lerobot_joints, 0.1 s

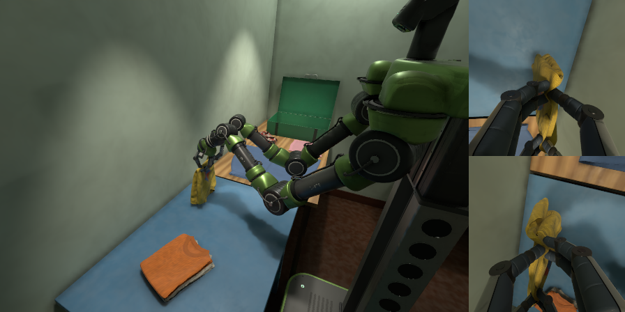R joints -9 33 93 8 -73 170, 729 -106 215, 23 5 -97, -91 -33 -24, 0, tips 0 -11 143, 12 2 147, -12 2 146. L joints -23 36 88 -24 -75 -155, 718 15 216, 24 2 -97, 97 10 24, 0, tips 0 11 144, 12 -3 146, -12 -3 146. Torso joints 579. Base. Camera 210 761 742, 37 -81 -46, -90 -43 2
{"right_j1.pos": -8.6, "right_j2.pos": 32.8, "right_j3.pos": 93.3, "right_j4.pos": 8.2, "right_j5.pos": -72.6, "right_j6.pos": 169.7, "right_grip.pos": 0, "right_thumb_x.pos": 0.0, "right_thumb_y.pos": -11.1, "right_thumb_z.pos": 143.0, "right_index_x.pos": 11.5, "right_index_y.pos": 2.4, "right_index_z.pos": 146.6, "right_middle_x.pos": -11.5, "right_middle_y.pos": 1.8, "right_middle_z.pos": 145.5, "left_j1.pos": -23.1, "left_j2.pos": 35.8, "left_j3.pos": 88.0, "left_j4.pos": -24.0, "left_j5.pos": -74.6, "left_j6.pos": -155.3, "left_grip.pos": 0, "left_thumb_x.pos": 0.0, "left_thumb_y.pos": 11.0, "left_thumb_z.pos": 143.6, "left_index_x.pos": 11.5, "left_index_y.pos": -3.3, "left_index_z.pos": 146.3, "left_middle_x.pos": -11.5, "left_middle_y.pos": -2.5, "left_middle_z.pos": 145.7, "t1.pos": 578.9, "forward.pos": 0.0, "left.pos": 0.0, "turn_left.pos": 0.0}

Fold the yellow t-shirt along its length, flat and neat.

{"right_j1.pos": -8.6, "right_j2.pos": 29.4, "right_j3.pos": 96.5, "right_j4.pos": 8.1, "right_j5.pos": -72.3, "right_j6.pos": 169.7, "right_grip.pos": 0, "right_thumb_x.pos": 0.0, "right_thumb_y.pos": 12.6, "right_thumb_z.pos": 129.9, "right_index_x.pos": 11.5, "right_index_y.pos": -19.2, "right_index_z.pos": 133.7, "right_middle_x.pos": -11.5, "right_middle_y.pos": -17.5, "right_middle_z.pos": 134.0, "left_j1.pos": -24.0, "left_j2.pos": 32.6, "left_j3.pos": 90.8, "left_j4.pos": -24.7, "left_j5.pos": -74.6, "left_j6.pos": -154.5, "left_grip.pos": 0, "left_thumb_x.pos": 0.0, "left_thumb_y.pos": -13.6, "left_thumb_z.pos": 129.5, "left_index_x.pos": 11.5, "left_index_y.pos": 18.1, "left_index_z.pos": 134.0, "left_middle_x.pos": -11.5, "left_middle_y.pos": 17.1, "left_middle_z.pos": 134.3, "t1.pos": 578.9, "forward.pos": 0.0, "left.pos": 0.0, "turn_left.pos": 0.0}
